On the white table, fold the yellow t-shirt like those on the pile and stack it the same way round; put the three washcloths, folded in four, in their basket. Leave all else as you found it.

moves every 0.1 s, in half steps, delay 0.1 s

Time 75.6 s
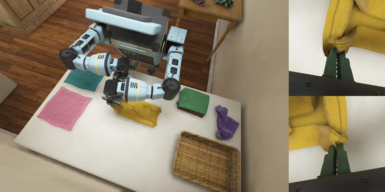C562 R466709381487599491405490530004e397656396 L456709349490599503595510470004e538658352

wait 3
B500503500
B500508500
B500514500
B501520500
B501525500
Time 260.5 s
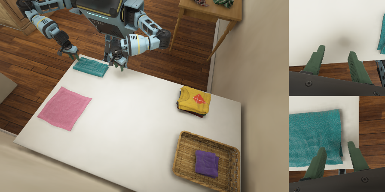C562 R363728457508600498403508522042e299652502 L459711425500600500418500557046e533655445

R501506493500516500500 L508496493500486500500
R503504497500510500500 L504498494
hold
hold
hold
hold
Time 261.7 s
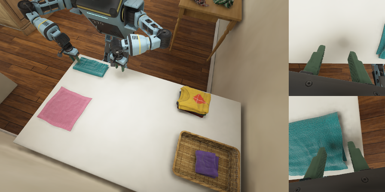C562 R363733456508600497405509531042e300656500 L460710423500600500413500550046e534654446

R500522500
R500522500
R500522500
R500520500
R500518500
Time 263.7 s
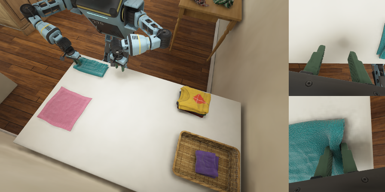C562 R366740455515599495406516531017e300660500 L461710423500600500413500550046e534654446

R506506500495500489500
R504506500497500488493
R504506498499500492493
R502506499498500496493
R502506499500500500493
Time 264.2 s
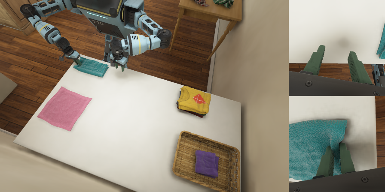C562 R367740454523597492408525531013e297662504 L460710423500600500413500550046e534654446

R503506501500500500494
hold
hold
hold
hold
R503496501503500503500
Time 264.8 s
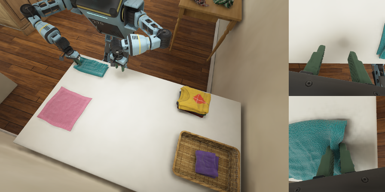C562 R367740454524597491408525531013e297663504 L460710423500600500413500550046e534654446

R504486500503500507500
R506478498504500509500
R508472499504500509500
R510468498505500511500
R511468495503498512500
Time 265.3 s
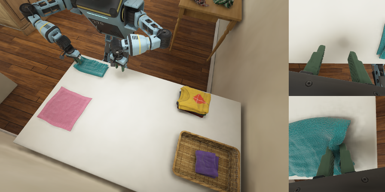C562 R369735454517598494407518532013e299659501 L461710423500600500413500550046e534654446

R513470495503500512500e526468474
R516470496505500513500
R517472495505500513500
R520476496505500513500
R519476494503500514500
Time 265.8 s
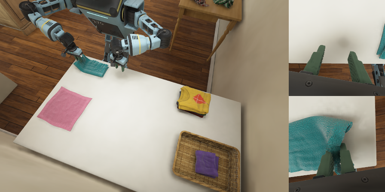C562 R373727453504600499405504532013e308651492 L461710423500600500413500550046e534654446

R519478494503500512500
R519482494505500511500
R517486495504500509500
R510492498
hold
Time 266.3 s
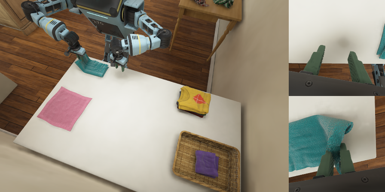C562 R378722451496600502405495532013e316647487 L461710423500600500413500550046e534654446

hold
R500500500
hold
hold
hold
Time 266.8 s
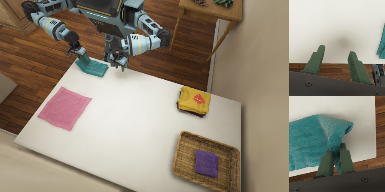C562 R378722451496600502405495532013e316647487 L461710423500600500413500550046e534654446

B500504500
B500511500
B500519500
B500525500
B499529500
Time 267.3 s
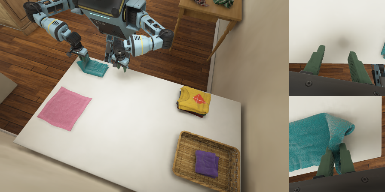C562 R385722449496600502405495532013e323647484 L467710421500600500413500550046e541654444

B499531500
B500531500
B500529500
B500526500
B499520500
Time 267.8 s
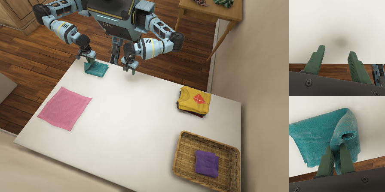C562 R399722444496600502405495532013e336647480 L482710416500600500413500550046e554654439

B499512500
hold
hold
hold
hold
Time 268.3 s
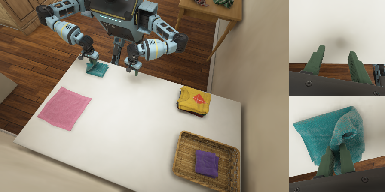C562 R403722443496600502405495532013e341647478 L486710415500600500413500550046e559654438

hold
R509502496502500506500
R517504495503500512500
R523508493504500516500
R523510493505500517500
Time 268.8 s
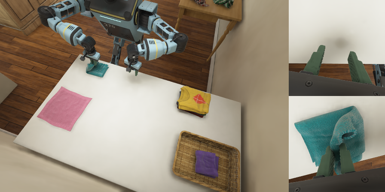C562 R406723442490599503406490532013e345647476 L486710415500600500413500550046e559654438

R523514493505500517500
R523514493505500517500
R523516493506500519500
R520518492506500519500
R519522492505500517500
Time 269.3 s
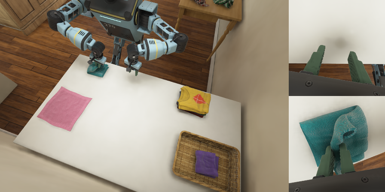C562 R412727440473596509409472531013e360648468 L486710415500600500413500550046e559654438

R517524495504500516500
R514524497504500516500
R514524497505500513500
R509524496505498513500
R507522497503498512500
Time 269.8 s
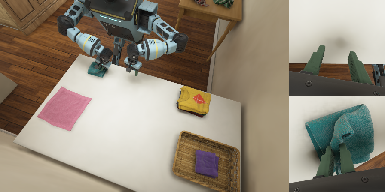C562 R416733438460590514414457529013e374653464 L486710415500600500413500550046e559654438

R504512498500500506500
hold
hold
hold
R506500500501500497500
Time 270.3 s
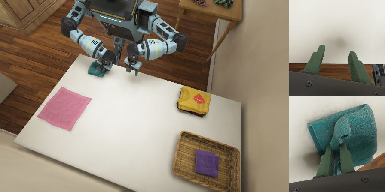C562 R416736438456589514416454528013e378655463 L486710415500600500413500550046e559654438

R510500498500500496500
R511500495498500494500
R509500496498500494500
R506500498
Re506492500
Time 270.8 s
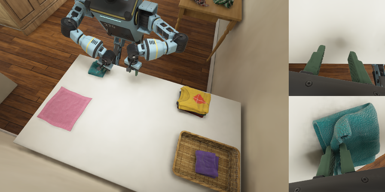C562 R418736438459590514414457528013e378656463 L486710415500600500413500550046e559654438

hold
hold
hold
R500500500
R502500499500500500510
R506498498500500500509
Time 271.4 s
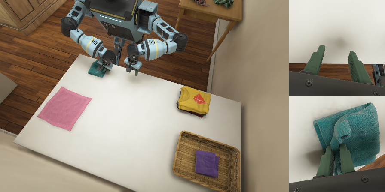C562 R419736437459590514414457528013e379655463 L486710415500600500413500550046e559654438

R510496498500500500515
R510496498
R507496497500500500509
R507496497
R514498497498500496500
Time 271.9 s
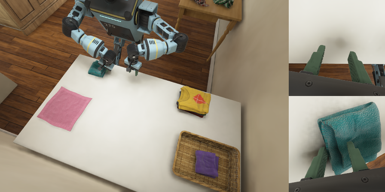C562 R421735437459590514414457529040e381655462 L486710415500600500413500550046e559654438

R519502494496500491500
R521504494494500485500
R523506493495500483500
R521506494495500483500
R520504492494500481500
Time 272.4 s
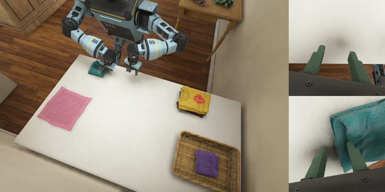C562 R426735435470595510410468530040e380656463 L486710415500600500413500550046e559654438

R519502492494500481500
R516502496494500481500
R512498497494500481500
R507492497493500483500
R502478499495500487500
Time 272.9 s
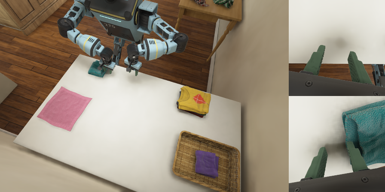C562 R430735434487599505406486531040e373657464 L486710415500600500413500550046e559654438

R500458500497500488500e473476507
R498444501498500490500e473466509
R498436501496500491500e476462510
R496444502497500493500e476474510
R494460502498500494500e480484508
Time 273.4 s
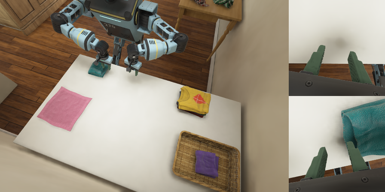C562 R430722433497600500405497532040e366650466 L486710415500600500413500550046e559654438

R493474503500500496500e481488508
R491478504e486484508
R484482504500500500500e482486509
R483480505e481488508
R480486508e480494508 Le499512498
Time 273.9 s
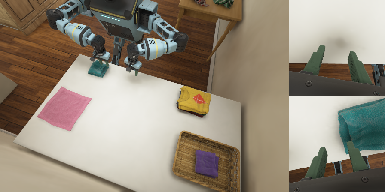C562 R428715434500600500405500532040e361646468 L486710415500600500413500550046e559653438

R475480508
R473476507
R468488511
R465484510
R464486513
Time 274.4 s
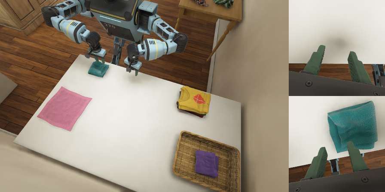C562 R419710437500600500405500532040e352643472 L486710415500600500413500550046e559654438

R460486512
R456486514
R454486514e460484529
R450486516e459484532
R449488517
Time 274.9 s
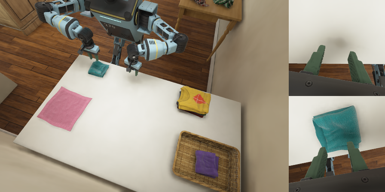C562 R408706441500600500405500532040e344641478 L486710415500600500413500550046e559654438

R447490518
R445490518
R442490517
R440492518
R439492519
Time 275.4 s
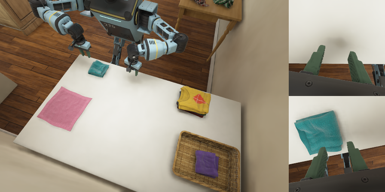C562 R393703446500600500405500532040e332641488 L486710415500600500413500550046e559654438

R437492521
R437494521e464498549
R435494520e464496554
R435494520
R437494519
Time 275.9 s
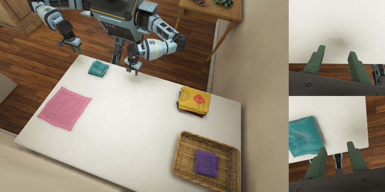C562 R376701452500600500405500532040e320641502 L486710415500600500413500550046e559654438

R437498521
R437496521
R437496521
R437498519
R437498519
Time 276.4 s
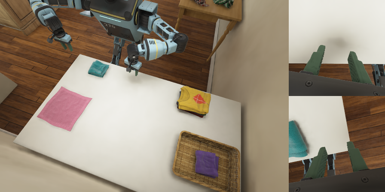C562 R358700457500600500405500532040e312644517 L486710415500600500413500550046e559654438

R439498519e484502552
R441500520
R443498519
R444498516
R458500513
